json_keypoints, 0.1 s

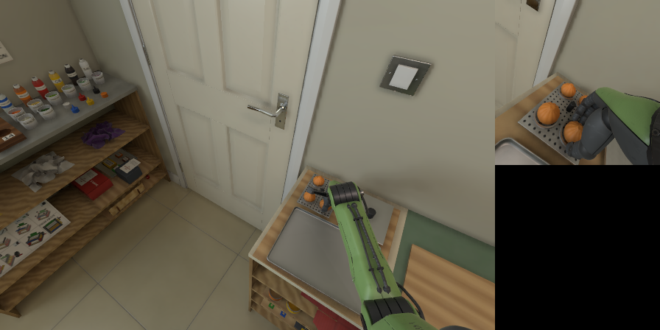R 559 -335 32, 4 6 -100, 82 -57 0, 38, tips 14 20 125, 24 72 125, 6 73 125, -10 41 61. Base. Camera 128 -9 741, 67 -8 -74, -11 -99 0
{"arm": {"points": [554.1, -341.7, 152.0, 535.2, -318.4, 32.3, 582.4, -351.4, 32.3], "thumb": [14.0, 20.0, 124.5], "index": [23.8, 72.4, 125.4], "middle": [6.4, 72.9, 125.4], "ring": [-9.7, 41.3, 60.9]}, "base": [0.0, 0.0, 0.000]}

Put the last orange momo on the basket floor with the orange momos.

{"arm": {"points": [554.6, -342.1, 152.0, 533.9, -317.5, 32.4, 584.6, -352.8, 32.3], "thumb": [14.1, 18.7, 124.5], "index": [23.8, 74.0, 125.4], "middle": [6.3, 74.7, 125.4], "ring": [-9.7, 41.4, 60.9]}, "base": [0.1, 0.0, -0.001]}
